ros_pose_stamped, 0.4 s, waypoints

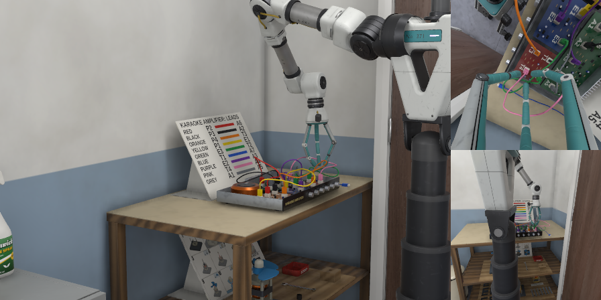R -130 -542 941, -3 9 -100, 28 -95 -9, 26, tips 0 -19 199, 17 10 199, -17 10 200. Base. Camera 1673 1066 1345, -64 -76 -15, -76 64 0
pose: {position: {x: -0.1302, y: -0.5417, z: 0.9407}, orientation: {x: -0.989, y: -0.143, z: 0.007, w: 0.046}}
gripper: {position: 0.0262}
thumb: {thumb_x: 0.0000, thumb_y: -0.0192, thumb_z: 0.1992}
index: {index_x: 0.0169, index_y: 0.0099, index_z: 0.1991}
middle: {middle_x: -0.0170, middle_y: 0.0100, middle_z: 0.1999}
base: {forward: 0.0000, left: 0.0000, turn_left: 0.000}

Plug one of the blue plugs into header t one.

pose: {position: {x: -0.1302, y: -0.5417, z: 0.9487}, orientation: {x: -0.988, y: -0.143, z: 0.008, w: 0.053}}
gripper: {position: 0.0260}
thumb: {thumb_x: 0.0000, thumb_y: -0.0195, thumb_z: 0.1997}
index: {index_x: 0.0164, index_y: 0.0098, index_z: 0.1993}
middle: {middle_x: -0.0182, middle_y: 0.0111, middle_z: 0.1996}
